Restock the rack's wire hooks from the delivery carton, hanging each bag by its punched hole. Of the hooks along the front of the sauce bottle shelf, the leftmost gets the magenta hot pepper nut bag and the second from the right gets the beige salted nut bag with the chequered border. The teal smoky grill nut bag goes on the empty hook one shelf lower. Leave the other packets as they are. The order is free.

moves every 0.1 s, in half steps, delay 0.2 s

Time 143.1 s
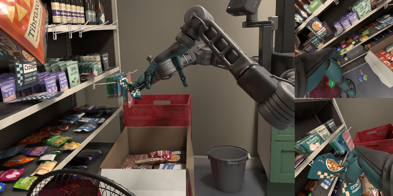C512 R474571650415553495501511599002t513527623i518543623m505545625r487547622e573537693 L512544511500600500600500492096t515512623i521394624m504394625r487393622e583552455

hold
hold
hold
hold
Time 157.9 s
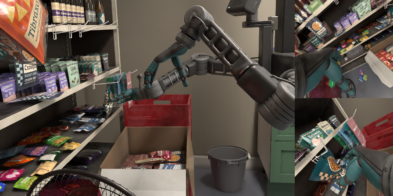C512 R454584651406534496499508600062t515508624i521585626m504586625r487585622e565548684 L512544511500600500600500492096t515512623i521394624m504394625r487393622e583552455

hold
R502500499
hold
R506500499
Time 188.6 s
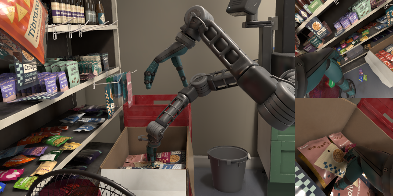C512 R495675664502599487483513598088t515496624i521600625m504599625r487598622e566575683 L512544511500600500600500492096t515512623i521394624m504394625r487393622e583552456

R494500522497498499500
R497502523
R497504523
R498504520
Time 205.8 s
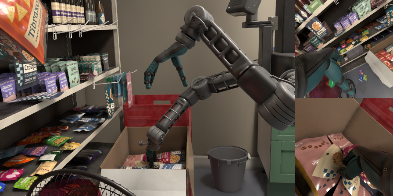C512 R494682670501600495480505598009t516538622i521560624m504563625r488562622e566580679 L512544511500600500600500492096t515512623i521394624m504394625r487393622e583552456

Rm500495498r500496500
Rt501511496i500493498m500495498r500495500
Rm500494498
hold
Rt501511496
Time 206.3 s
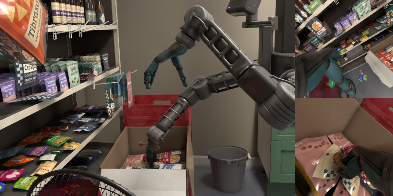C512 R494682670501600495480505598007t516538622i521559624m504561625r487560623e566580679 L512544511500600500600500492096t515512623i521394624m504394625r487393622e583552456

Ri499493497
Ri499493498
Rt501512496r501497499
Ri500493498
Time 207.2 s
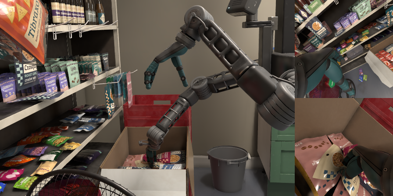C512 R494682670501600495480505598005t515538623i521558625m504559625r487558623e566580679 L512544511500600500600500492096t515512623i521394624m504394625r487393622e583552456

Rt502514495m500494497
hold
hold
Rm500494498r501496499
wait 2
R501488497
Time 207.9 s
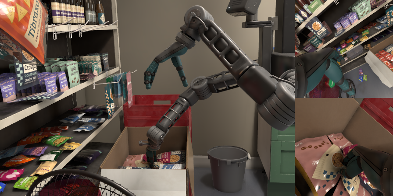C512 R494682670501600495480505598004t515538623i521557625m504559625r487557623e566580679 L512544511500600500600500492096t515512623i521394624m504394625r487393622e583552456

R502476496
R502464496
R502458496i499492497
R501454495
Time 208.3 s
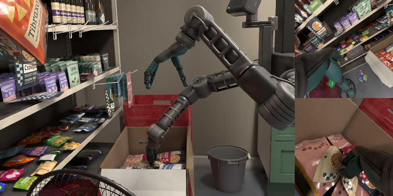C512 R495678670501600495480505598004t514538623i521557625m504558625r487557623e566577681 L512544511500600500600500492096t515512623i521394624m504394625r487393622e582552456

R502454496
R502454496t503515495
R501458497
R501474497r500497499
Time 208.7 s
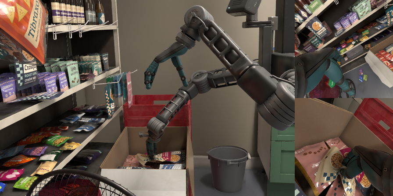C512 R495668669501600495480505598004t514538623i521557625m504558625r487556623e567571685 L512544511500600500600500492096t515512623i521394624m504394625r487393622e583552455

Ri500491497m500494497
hold
hold
Ri499491497
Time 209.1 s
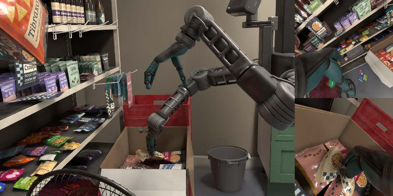C512 R495665668501600495480505598004t515538623i521556625m504558625r487555623e567569686 L512544511500600500600500492096t515512623i521394624m504394625r487393622e583552456

Rt502516494m501494498
hold
Rr501497499
hold
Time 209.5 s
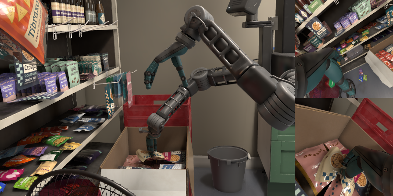C512 R495665668501600495480505598004t514538623i521556625m504557625r487554623e567569686 L512544511500600500600500492096t515512623i521394624m504394625r487393622e583552456

Rm500494497
hold
hold
hold
hold
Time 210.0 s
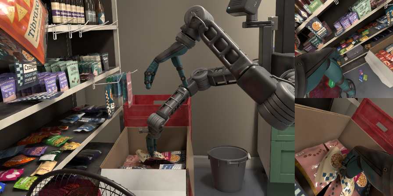C512 R495665668501600495480505598004t514538623i521556625m504557625r488554622e567569686 L512544511500600500600500492096t515512623i521394624m504394625r487393622e582552456

hold
hold
hold
hold
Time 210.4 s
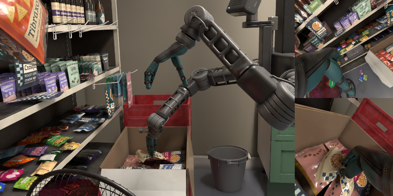C512 R495665668501600495480505598004t514538623i521556625m504557625r488553622e567569686 L512544511500600500600500492096t515512623i521394624m504394625r487393622e583552456

hold
Rt503516494
hold
hold
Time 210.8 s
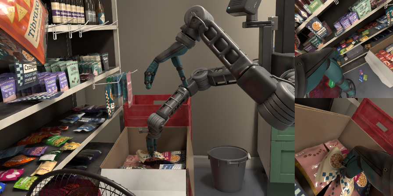C512 R495665668501600495480505598003t514538623i521556625m504557625r488553622e567569686 L512544511500600500600500492096t515512623i521394624m504394625r487393622e583552456

R503474498
R509446495
R512424493
R515414489499502503500
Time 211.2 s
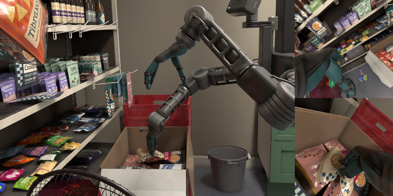C512 R496659668501600495480505598003t515538623i521556625m504557625r488553622e568566688 L512544511500600500600500492096t515512623i521394624m504394625r487393622e582552456

R517404481497502511500
R517402474495502519500
R516404468492502526500
R514406464490502531500
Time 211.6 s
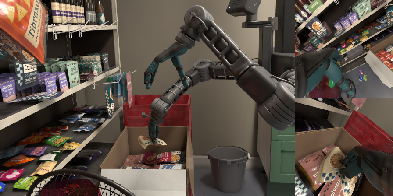C512 R499640664493599493481505598003t515538623i521556625m504557625r488553622e572556696 L512544511500600500600500492096t515512623i521394624m504394625r487393622e583552455

R514404460489502534500
R513406458489502534500
R511406459490502536500e521466516
R511408459490504536500m500494498
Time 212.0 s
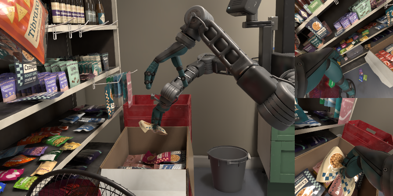C512 R501619655468594486481508598003t515538623i521556625m504557625r488553622e578548703 L512544511500600500600500492096t515512623i521394624m504394625r487393622e583552455

R510408457491502533500
R506410455492502530500
R501412449491502528500t502516494i499490496
R494412446492502526500
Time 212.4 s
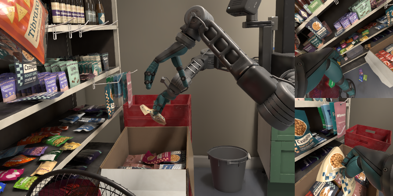C512 R502598646446582481480509598003t515538623i521556625m504556625r488553622e581542704 L512544511500600500600500492096t515512623i521394624m504394625r487393622e583552456

R490414443492502523500
R488414443494502522500
R488416443494502522500e481464463
R488416443494502522500
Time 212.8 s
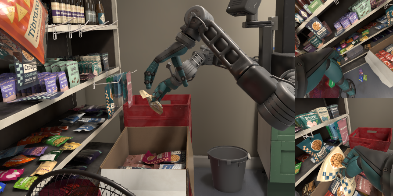C512 R500579633432570478480511597003t515538623i520556625m504556625r488553622e578537699 L512544511500600500600500492096t515512623i521394624m504394625r487393622e582552456

R488416443494500522500
R488416443494500522500t502517494
R489414442492502523500
R489416442492502523500
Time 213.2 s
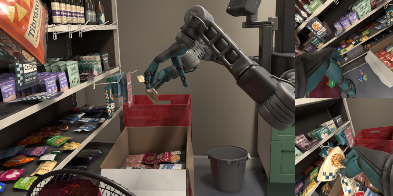C512 R497560621421557476479512597003t515538624i520556625m504556625r488553622e574529690 L512544511500600500600500492096t515512623i521394624m504394625r487393622e582552456

R488416443494502522500r500498500
R486416444494500522500
R481416447495500519500m501494497
R476418451496502516500
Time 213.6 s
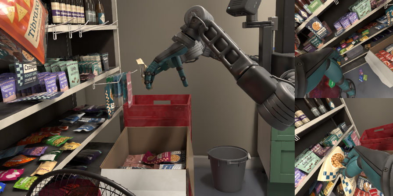C512 R494541608413542474478514597003t515538624i520556625m504556625r487552622e571523679 L512544511500600499600500492096t515512623i521394624m504394625r487393622e582552456

R474424455497502511500
R473430460498500508500
R475438468499498505500
R478446474499500505500
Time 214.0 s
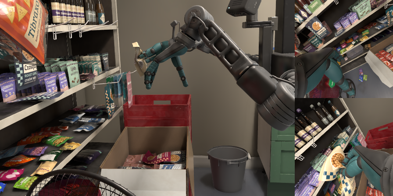C512 R488525599409534474478514597003t515538624i520556625m505556625r487552623e569517668 L512544511500600499600500492096t515512623i521394624m504394625r487393622e582552456

R480454477499500505500
R484464479
R491478489
hold
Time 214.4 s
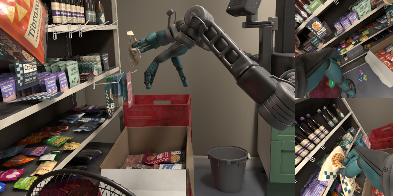C512 R483514593409531474477514596003t515538624i520556625m505556625r488552622e569514660 L512544511500600499600500492096t515512623i521394624m504394625r487393622e582552456

hold
hold
hold
hold
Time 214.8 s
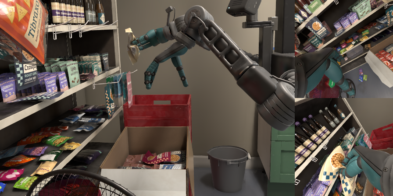C512 R483513593409531474477514596003t515538624i520556625m505556625r488552622e569514660 L512544511500600500600500492096t515512623i521394624m504394625r487393622e582552456

hold
hold
hold
hold
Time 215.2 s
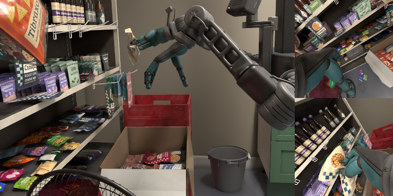C512 R483513593408531474477514596003t515538624i520556625m505556625r488552622e569514660 L512544511500600500600500492096t515512623i521394624m504394625r487393622e582552456

hold
hold
hold
hold
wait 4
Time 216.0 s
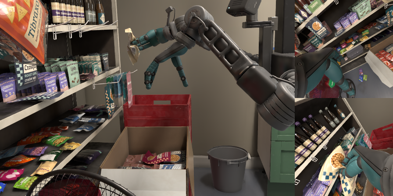C512 R483514593408531474477514596003t515538624i520556625m505556625r488552622e569514660 L512544511500600500600500492096t515512623i521394624m504394625r487393622e582552456

hold
hold
hold
Rr500499499
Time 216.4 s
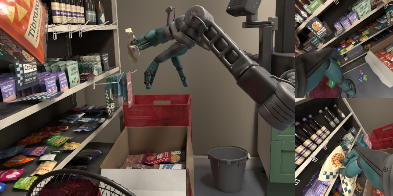C512 R483514593408531474477514596003t515538624i520556625m505556625r488552622e569514660 L512544511500600500600500492096t515512623i521394624m504394625r487393622e582552456

hold
hold
hold
hold
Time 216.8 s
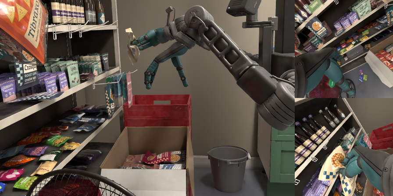C512 R483514593408531474477514596003t515538624i520556625m505556625r487552622e569514660 L512544511500600500600500492096t515512623i521394624m504394625r487393622e582552456

hold
hold
hold
hold
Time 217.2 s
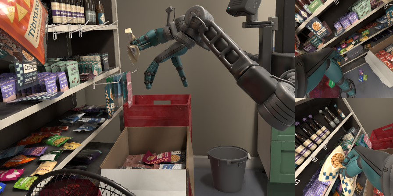C512 R483514593408531474477514596003t515538624i520556625m505556625r487552622e569514660 L512544511500600500600500492096t515512623i521394624m504394625r487393622e582552456

hold
hold
hold
hold
hold
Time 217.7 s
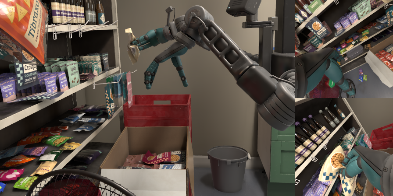C512 R483514593408531474477514596003t515538624i520556625m505556625r487552622e569514660 L512544511500600500600500492096t515512623i521394624m504394625r487393622e582552456

hold
hold
hold
hold
hold
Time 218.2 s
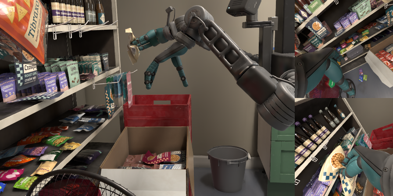C512 R483514593408531474477514596003t515538624i520556625m505556625r487552622e569514660 L512544511500600500600500492096t515512623i521394624m504394625r487393622e582552456

hold
hold
hold
hold
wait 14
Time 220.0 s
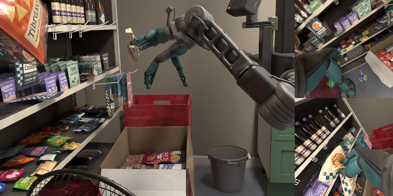C512 R483514593408531474477514596003t515538624i520556625m505556625r487552622e569514660 L512544511500600500600500492096t515512623i521394624m504394625r487393622e582552456

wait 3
R487492498504500511500
R475484496506502522500
R469482495506502527500
R469482495509500527500
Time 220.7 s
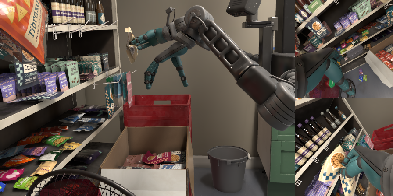C512 R480512593406524475477510597003t514538624i520556625m505556625r487552622e569514659 L512544511500600500600500492096t515512623i521394624m504394625r487393622e582552456

R469482495509500527500
R470482496509502527500
R470482496507502528500
R467482496507500528500
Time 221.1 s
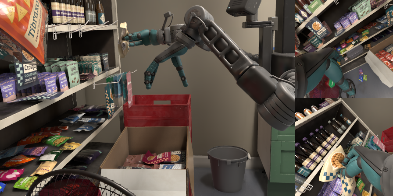C512 R474507592403506477477499597003t514538624i520556625m505556625r487552622e568515655 L512544511500600500600500492096t515512623i521394624m504394625r487393622e582552456

R469482495508500526500e500494477
R470484496508500526500e506486471
R476484498506500522500e505488472
R480488498506502518500e502496476
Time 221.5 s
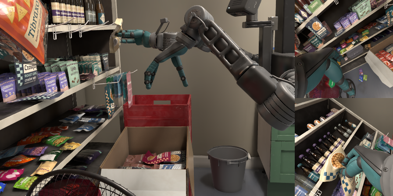C512 R467503591403488477478489597003t514538624i520556625m505556625r487552622e568514650 L512544511500600500600500492096t515512623i521394624m504394625r487393622e583552456

R490492499
R496498500
hold
hold
